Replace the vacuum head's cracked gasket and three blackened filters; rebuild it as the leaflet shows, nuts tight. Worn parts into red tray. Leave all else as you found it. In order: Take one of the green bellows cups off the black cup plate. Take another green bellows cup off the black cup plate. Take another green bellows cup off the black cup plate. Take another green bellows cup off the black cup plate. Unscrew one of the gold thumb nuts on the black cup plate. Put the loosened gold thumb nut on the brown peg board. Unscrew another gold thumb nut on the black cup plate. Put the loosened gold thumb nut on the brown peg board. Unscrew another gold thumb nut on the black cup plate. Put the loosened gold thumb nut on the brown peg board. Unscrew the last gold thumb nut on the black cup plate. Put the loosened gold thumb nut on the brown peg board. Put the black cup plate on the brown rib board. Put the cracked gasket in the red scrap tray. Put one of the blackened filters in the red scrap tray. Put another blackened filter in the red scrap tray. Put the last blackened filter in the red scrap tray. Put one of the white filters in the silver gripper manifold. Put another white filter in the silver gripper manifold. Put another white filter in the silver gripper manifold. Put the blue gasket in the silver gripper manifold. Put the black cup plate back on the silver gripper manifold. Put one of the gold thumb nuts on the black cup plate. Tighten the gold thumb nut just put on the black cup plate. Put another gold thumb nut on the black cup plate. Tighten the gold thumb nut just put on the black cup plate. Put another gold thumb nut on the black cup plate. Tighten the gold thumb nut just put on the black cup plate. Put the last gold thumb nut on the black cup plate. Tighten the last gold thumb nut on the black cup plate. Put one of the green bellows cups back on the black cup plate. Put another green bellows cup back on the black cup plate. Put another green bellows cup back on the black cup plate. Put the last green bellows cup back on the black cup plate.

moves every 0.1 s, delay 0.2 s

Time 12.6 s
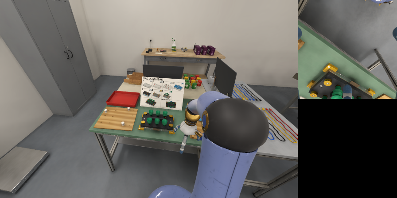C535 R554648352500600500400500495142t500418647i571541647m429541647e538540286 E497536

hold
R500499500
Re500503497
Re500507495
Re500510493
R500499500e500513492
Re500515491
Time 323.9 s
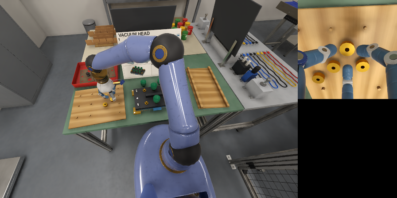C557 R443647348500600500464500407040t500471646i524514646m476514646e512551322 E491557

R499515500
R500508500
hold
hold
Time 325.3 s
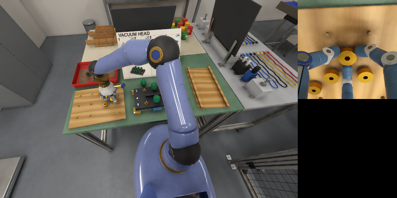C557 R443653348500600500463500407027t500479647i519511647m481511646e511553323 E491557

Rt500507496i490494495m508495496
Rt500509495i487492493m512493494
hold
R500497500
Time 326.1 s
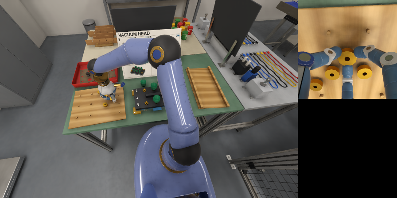C557 R443647348500600500463500407024t500481646i517510646m482511646e512551321 E491557

R525457505499497500500t500511495i486491493m513492493e524483486
R545473509499495499500t500512494i485491492m514491492e534483485
R556488513500495499500t500513494i484490491m515491492
R560497513500495499500
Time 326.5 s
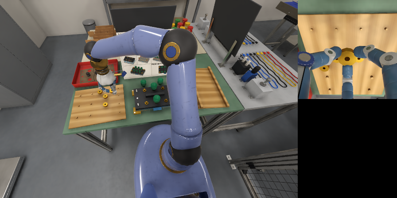C557 R453630350499600500468500405023t500481646i517510646m482510646e523543314 E491557

R563500513499495499500
R562500513499494499500
R562500513500494499500
R562500513500495499500
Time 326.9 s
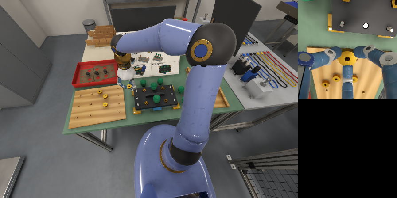C557 R479629356499600500476500403023t500481646i517510646m483510646e536537305 E491557

R562500513499495499500
R561500513499495499500
R560500513500495499500
R561499512500495499500e519500493
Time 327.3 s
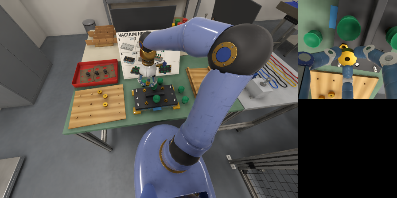C557 R506629362499600500483499401023t500481646i517510646m483510646e544535297 E491557

R558500512500495499500
R553503511500496499500i487489492m513489492
R536509507500497499500i489489493
R519515504500498499500
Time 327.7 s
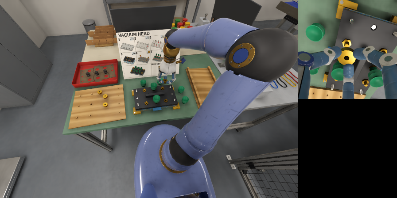C557 R531630367499600500491500400022t500480646i514511645m484512645e552535295 E491557

R507511502m512488493
R502503501
Rt500512495i492490495m509489495
Rt500510496i495491497m506490496
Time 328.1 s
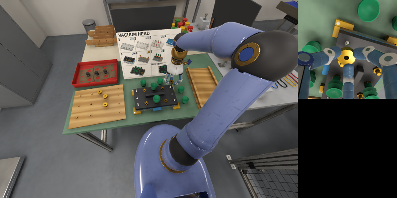C557 R536634368500600499493499400022t500480647i515510645m484511645e555537297 E491557

R500501500500499500500
R499507500500494500500t500511495
R498513499500490500500t500512495
R498514499500490500500
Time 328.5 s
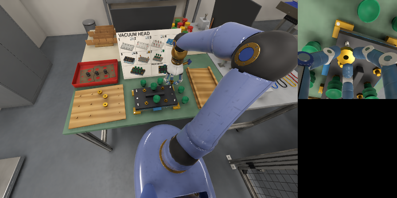C557 R536635368500600500496500400023t500479647i515509646m483510646e556537297 E491557

R499512499500491500500
R500507500t500513494i495492497m506491496
hold
Ri496492497
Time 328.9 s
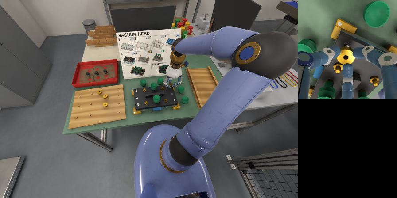C557 R536640368500600499509499400023t500479647i515509646m483510646e558539300 E491557

Rt500512495
hold
R500501500
R500503500
R500505500
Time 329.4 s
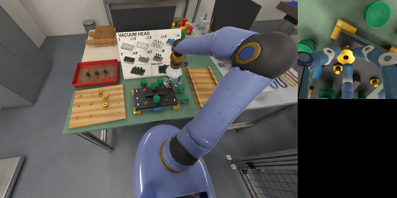C557 R536640368500600500508500400023t500479647i515509646m483510646e558539300 E491557

R500500500t500513494i495491496m506489495
Rt500514494i494490496m508488495
Rm508488494
hold
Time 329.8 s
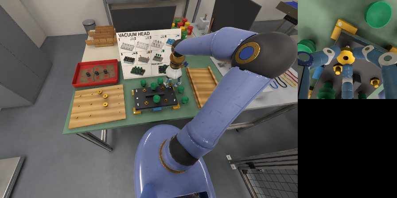C557 R536641368500600500508500400023t500479647i515509646m483510646e558539300 E491557

Rt500515493
hold
Ri495491496m507489495
R500499500t500512495i497493498m505492497
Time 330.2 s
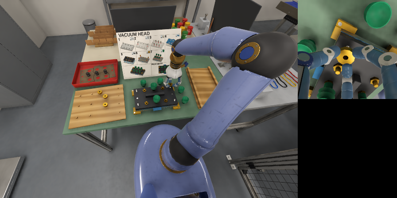C557 R535641368500600500508500400023t500479647i515509646m483509645e558539300 E491557

R500497500
hold
R500499499t500514494
R499499499
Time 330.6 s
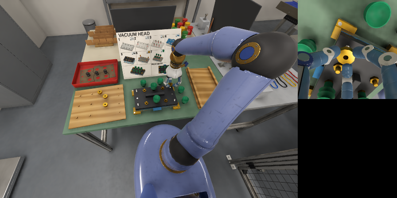C557 R535640368500600500508500400023t500479647i516509646m483510646e558539300 E491557

hold
hold
hold
R500501500
R500503500
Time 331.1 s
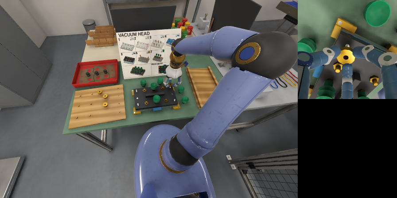C557 R535640367500600499508500400023t500479647i516509646m483510646e558539299 E491557

R500505500
R500505500
R500500500i495491496m506490495
Rt500514494i494491496m508489495
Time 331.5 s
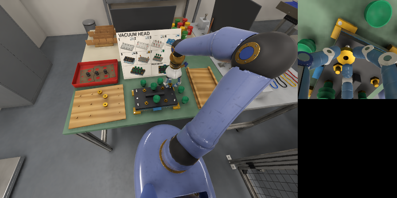C557 R535641368500600500508500400023t500479647i516509646m483510646e558539300 E491557

hold
Rm507489495
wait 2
R501498500t500513494i496492497m506491496
R501497500i497493497m505491496
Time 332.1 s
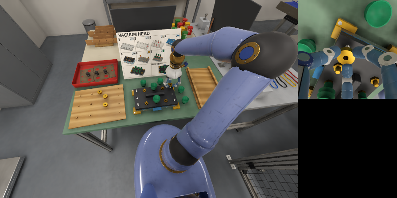C557 R535641368500600500508500400023t500479647i516509646m483510646e558539300 E491557

R501498501
R502499501
R502499501
hold
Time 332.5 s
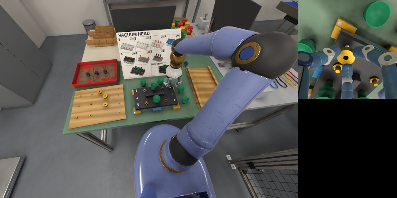C557 R536640368500600499508499400023t500479647i516509646m483510646e558539300 E491557

hold
hold
R500501500
R500503500
R500504500
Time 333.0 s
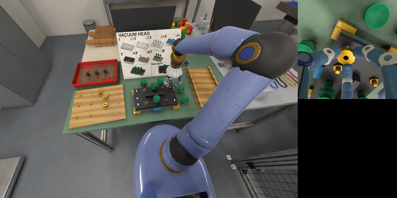C557 R536640368500600499508499400023t500479647i516509646m483510646e558539300 E491557

R500504500
R500505500
R500505500
R500505500
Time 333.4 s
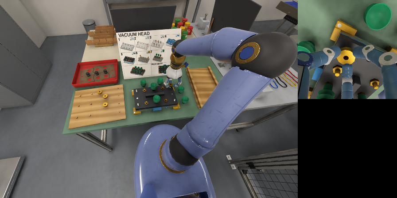C557 R536642368500600499508499400023t500479647i516509646m483510646e559540301 E491557

R500505500
R499504501t500514494i495492497m506491496
R500500500t500514494i493490496m508489496
Rt500515493i491489494m509488494
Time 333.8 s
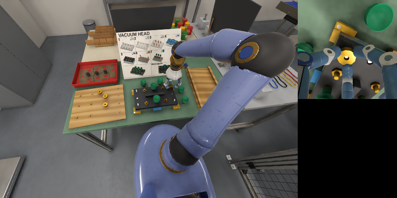C557 R536644368500600500508500400023t500480646i517510646m483510645e559540302 E491557

hold
hold
R499500501
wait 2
R499500501500515500500
R499500501501538500500
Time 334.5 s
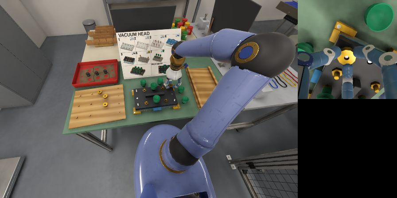C557 R536643368500600499508499400023t500480646i516509646m483510645e559540301 E491557

R499500501501554500500i490489494m508486494
R500500501500559500500
R500500501500560500500
R500500501500559500500
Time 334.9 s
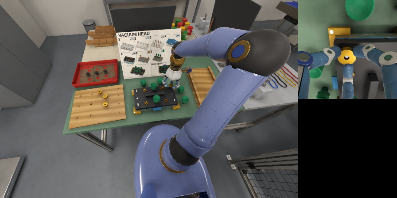C557 R536644368500600500442500419023t500480646i517509646m484511645e553538301 E491557

R500500501501559500500
R500500501501559500500
R500500501500560501500
R501500501500559501500
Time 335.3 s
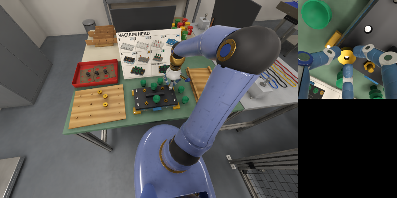C557 R536644368500600500400500493023t500480646i517509646m484510645e547536300 E491557

R501500500500560500500
R501500500500559500500
R501501500500559500500
R501501500500558500500
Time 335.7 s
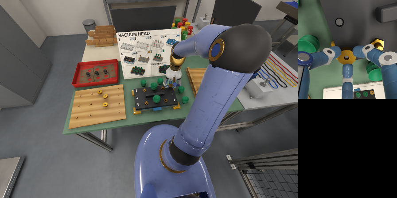C557 R536644368500600500432500574023t500480646i517509646m483510646e543536300 E491557

R500500500500559500500
R500501499501559500500
R500501499501560501500
R500500499500559501500
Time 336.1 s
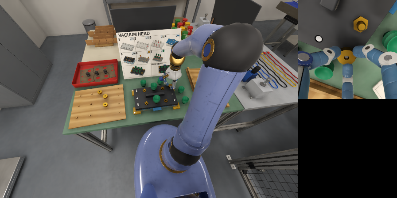C557 R536644368501600500513500599023t500480646i517509646m483510646e539535300 E491557

R500501499500559500500
R500501499500558500500
R499501499500559501500
R499501499500559500500e497500500
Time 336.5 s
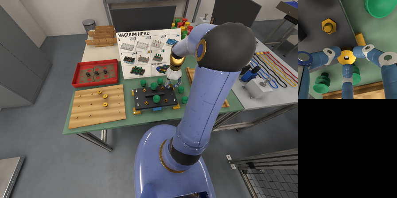C557 R536644368500600500585500552023t500480646i517509646m483510646e536535300 E491557

R499501499500560500500
R499501499500559500500
R498501500500559500500
R498501500500559500500i489490494m508486494
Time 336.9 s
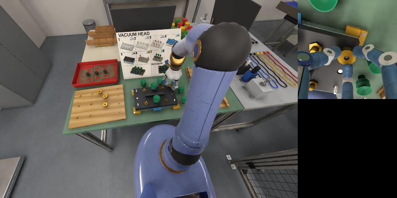C557 R536644368500600499594500467023t500480646i517509646m483510646e534535301 E491557

R498501500501559500500
R498501500501558500500
R498501500500542500500
R499501501500519500500
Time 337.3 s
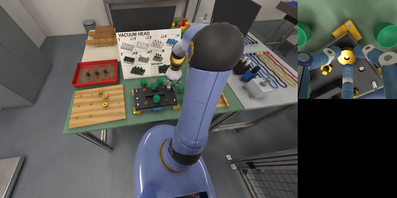C557 R536644368500600500534500406023t500480646i517509646m483510646e531535301 E491557

hold
hold
R500500500500500500500
hold
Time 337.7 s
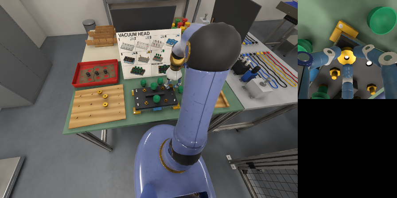C557 R536644368500600500517500401023t500480646i517509646m483510646e531535301 E491557

hold
hold
R500500500
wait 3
R499501501500499500500t500514494i491491495m509491495
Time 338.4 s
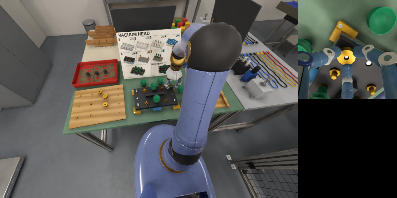C557 R536644368500600500517500401023t500480646i516509646m483510646e531535300 E491557

R498501501500497500500t500507498i496496498m503494498
R498501501500492500500t500499500i500499500m499500500
R499501501500483500500i501500500
R499501501500466500500t500498500i501500500m498500500
R499501501500450500500t500498500i502500500m498501500
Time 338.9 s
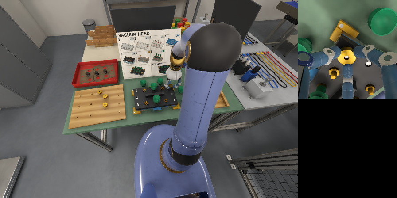C557 R536644368500600500526500403025t500479647i517510647m482511646e531535301 E491557

R500501500500443500500t500496500i502500499m497502500
R500500500500442500500t500498500i502500499
R500499500500442500500
R500499500500440499500
